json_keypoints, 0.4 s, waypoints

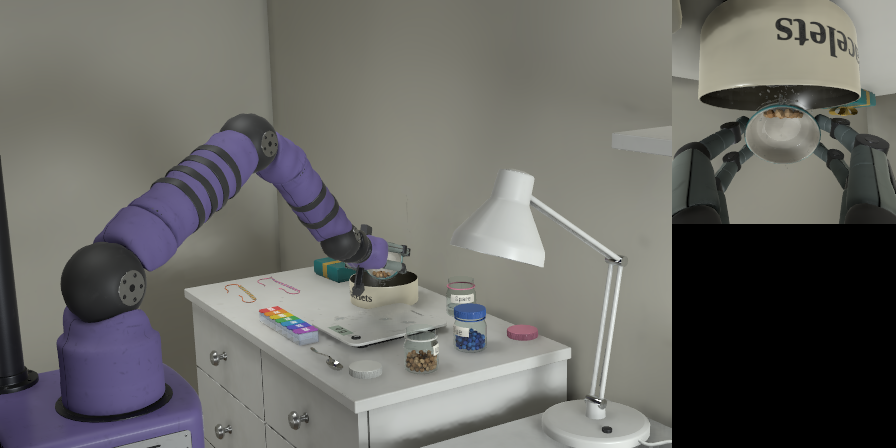R 762 423 907, 71 58 -39, -63 77 0, 70, tips 18 -45 147, 18 41 146, -18 41 147, -18 -44 146. Camera -264 -1308 1426, 46 86 -21, 88 -48 -4
{"arm": {"points": [676.4, 353.3, 953.9, 790.4, 388.7, 907.4, 733.4, 458.2, 907.4], "thumb": [18.2, -44.7, 146.6], "index": [18.4, 41.2, 146.5], "middle": [-18.4, 41.5, 146.9], "ring": [-18.4, -43.9, 146.5]}}

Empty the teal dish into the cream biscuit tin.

{"arm": {"points": [668.5, 356.0, 957.9, 787.2, 394.5, 941.9, 743.3, 455.8, 941.4], "thumb": [18.1, -41.7, 146.5], "index": [18.4, 33.6, 146.4], "middle": [-18.4, 33.3, 146.5], "ring": [-18.4, -33.5, 146.3]}}
